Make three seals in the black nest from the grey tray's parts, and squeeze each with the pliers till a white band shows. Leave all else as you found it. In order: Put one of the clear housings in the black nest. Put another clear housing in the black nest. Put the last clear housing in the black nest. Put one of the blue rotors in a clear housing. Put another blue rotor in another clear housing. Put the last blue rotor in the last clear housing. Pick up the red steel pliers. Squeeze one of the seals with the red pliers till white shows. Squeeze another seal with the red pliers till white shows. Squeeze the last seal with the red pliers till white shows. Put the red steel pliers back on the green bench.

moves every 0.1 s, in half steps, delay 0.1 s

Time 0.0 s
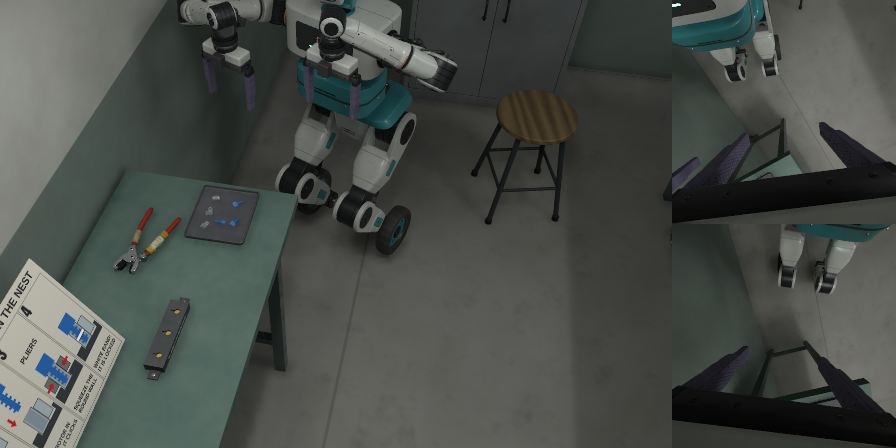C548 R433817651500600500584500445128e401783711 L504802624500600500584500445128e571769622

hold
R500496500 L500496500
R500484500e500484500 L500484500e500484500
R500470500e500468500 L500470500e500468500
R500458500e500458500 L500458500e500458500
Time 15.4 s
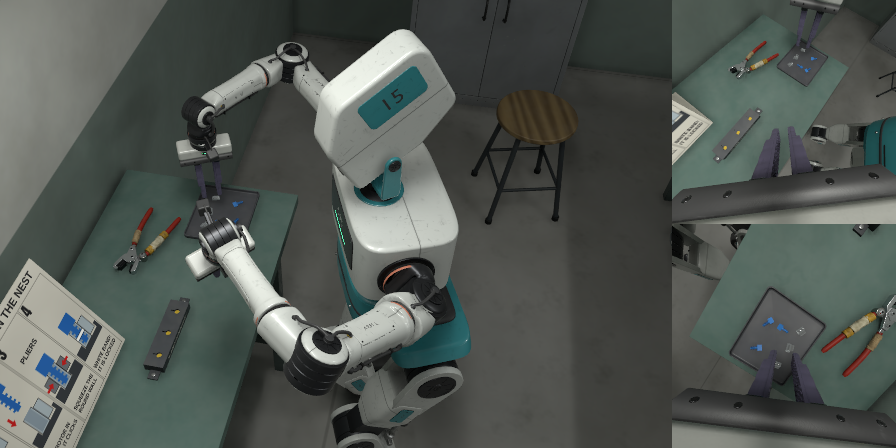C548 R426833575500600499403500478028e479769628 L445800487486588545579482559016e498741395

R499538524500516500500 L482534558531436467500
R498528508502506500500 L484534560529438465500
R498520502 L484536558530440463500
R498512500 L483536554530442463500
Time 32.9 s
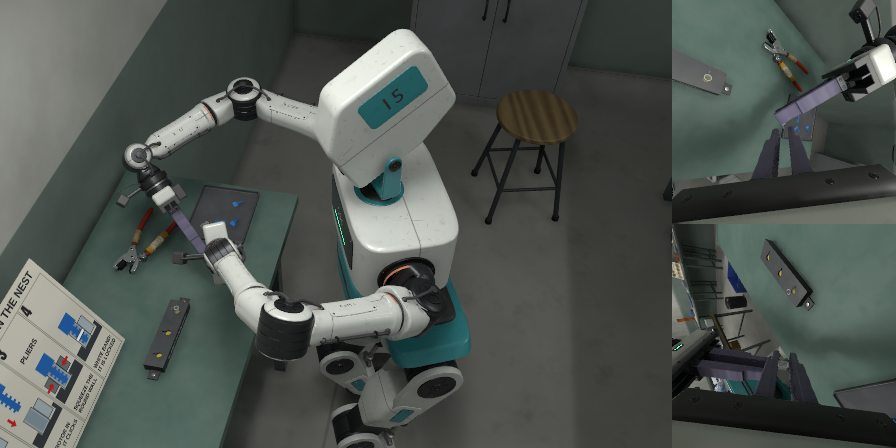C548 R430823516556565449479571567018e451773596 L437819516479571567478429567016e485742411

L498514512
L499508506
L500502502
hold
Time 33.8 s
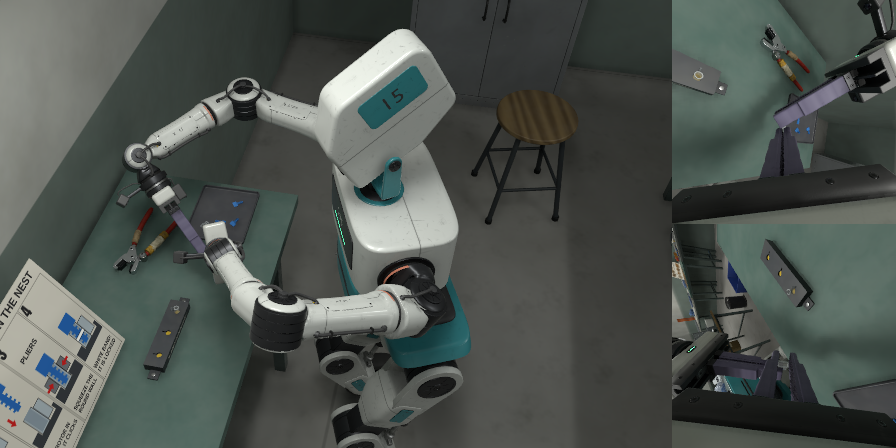C548 R430823516556565449479571567018e451773596 L436822519479571567478429567001e483743414

hold
hold
hold
R500500500500500500515
R500500500500500500510
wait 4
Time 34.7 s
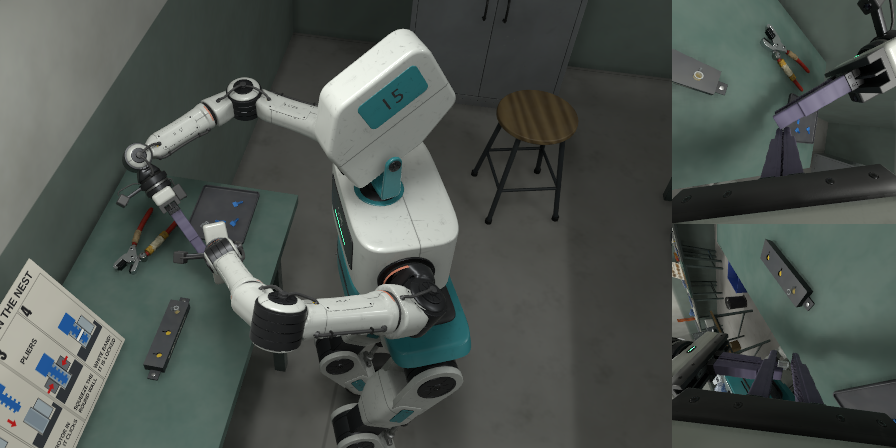C548 R430823516556565449479571567028e451773596 L436822519479571567478429567001e483743414

R493492507 L501504494497504504500
R480478516 L505514487494510509500
R478478526496490511500 L502518478488522518500
R485492536490474529500 L491514472480538529500
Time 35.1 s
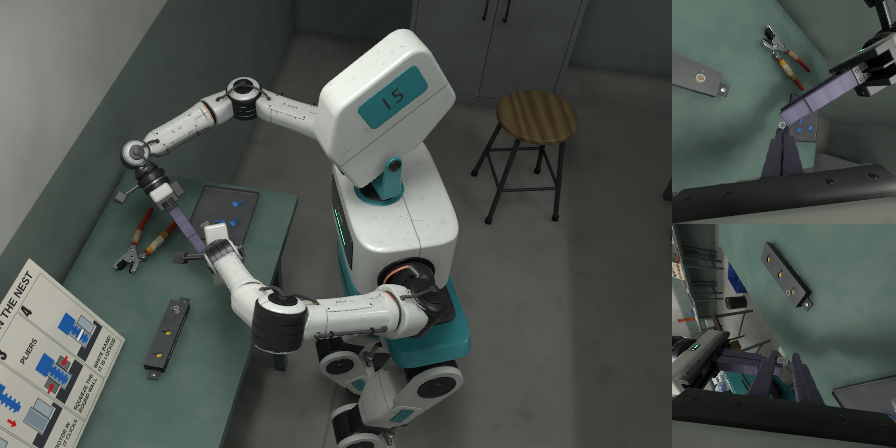C548 R428821518556565449479571567028e451772596 L437824518479572567483430570001e483743413

R489504543488462540500 L482508470472552537500
R493512545487456546500 L478506469469560543500
R495516544487452546500e515490527 L476508469469562543500
R496516542487448546500e517488528 L476510469469564541500
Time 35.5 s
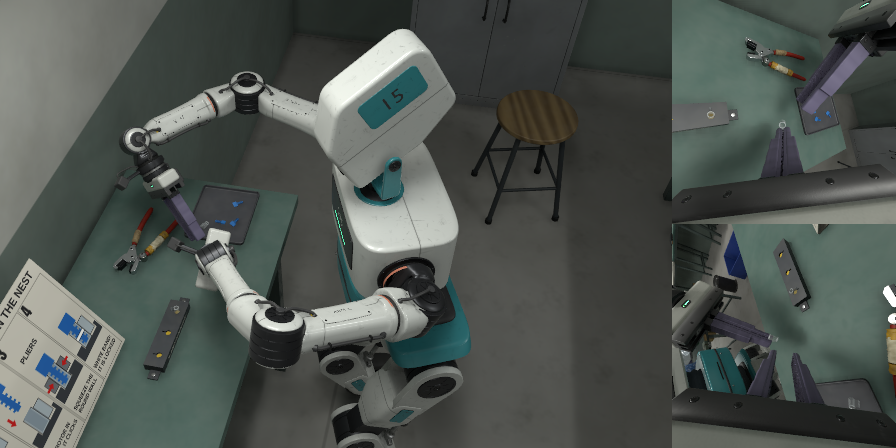C548 R425821526549576456444566551028e453770600 L433826511482578559528446580001e482749410

R496516542489446545505 L476510469470566539500
R495516544494444542500 L476508467470568537500
R495516544494442540500 L478508467473570533500e490512510
R496516542496442538497 L476508467473572531500
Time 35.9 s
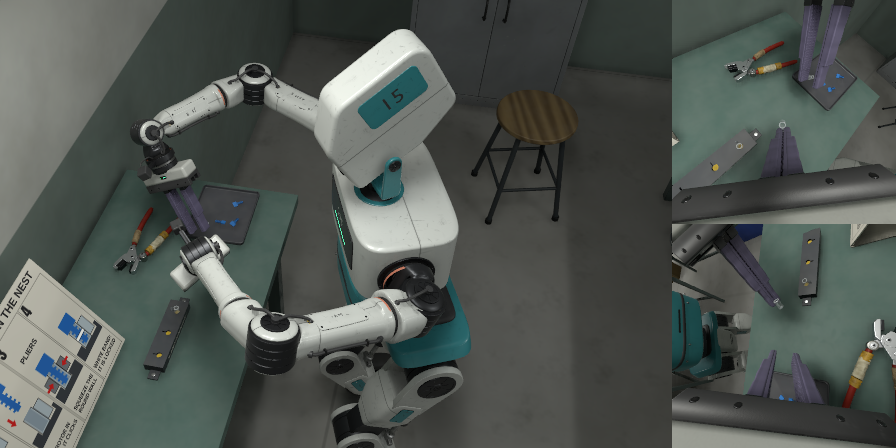C548 R424825536536587467411543516033e457769606 L428828504485586549576479562001e480754411

R496518542499440536500 L478508469474572529500
R494518540501438535500 L477508471472574527500
R496516540504438531507 L475506471474574525500
R496516542504438529500 L474506468475576524500
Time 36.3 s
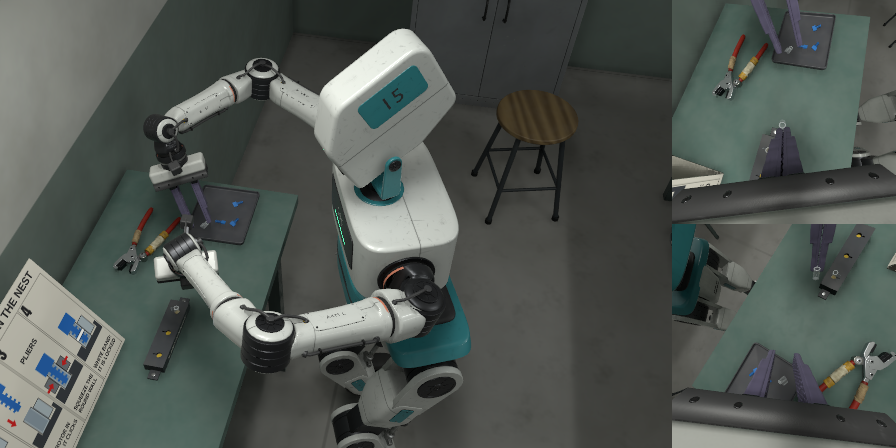C548 R423829545523595479405516472030e461769612 L423830497489592538599506513001e477757414

R496516542507436528500 L476508469475576522500
R496518542511436525500e517496518 L476508469476576520500
R494518540512440521500 L474508466476578516500
R495522534511448516500 L474508466479580512500e488506530
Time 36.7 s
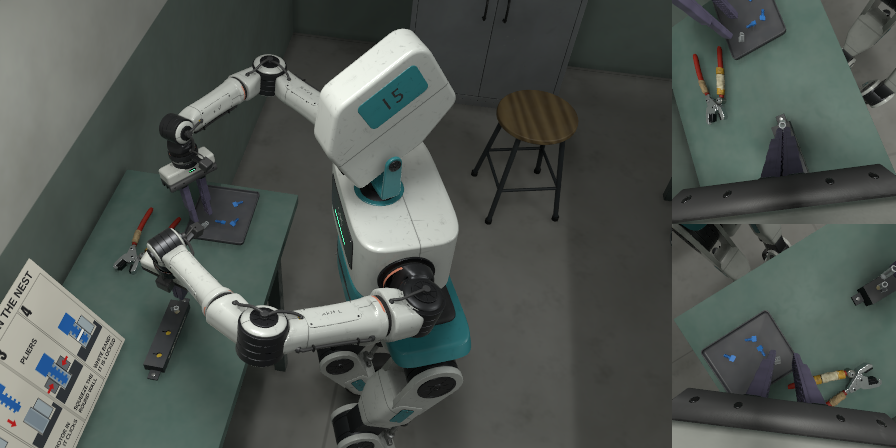C548 R422832554508599492427501431030e465769617 L418831490492596526587519455001e474760418

R497528524510464512500 L476508467480580510500
R500532510505482505500 L476508467480580510500
R502528502 L476510467480580508500
R500518502500500500500 L476510467481580504500
